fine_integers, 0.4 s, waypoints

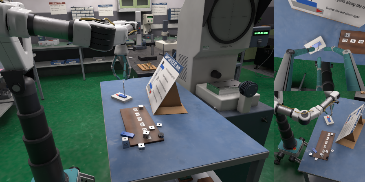R 500 164 160, 0 3 -100, -37 -93 -3, 38, tips 0 -25 200, 22 13 200, -22 12 199. Base. Camera 422 -883 498, 14 91 -38, 99 -17 -3
50001,16376,15967,-30538,5877,54,3759,0,-2518,19972,2186,1253,19951,-2197,1236,19938,0,0,0

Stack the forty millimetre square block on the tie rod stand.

48552,1874,15825,-29325,1212,-4963,4389,0,-2844,19970,2448,1433,19949,-2454,1412,19936,4,-28,4
